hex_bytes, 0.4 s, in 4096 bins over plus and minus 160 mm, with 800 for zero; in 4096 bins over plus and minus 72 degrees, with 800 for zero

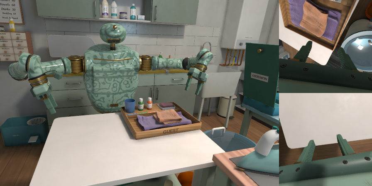R -373 330 718, 28 95 10, 33 0 -94, 60. L 314 305 960, -31 91 -29, 87 40 30, 70. Base. Camera 495, 1 32 95, 100 -4 0

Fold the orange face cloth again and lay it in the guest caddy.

80080080080080080073E7FA8057FB8008008005C4800800800
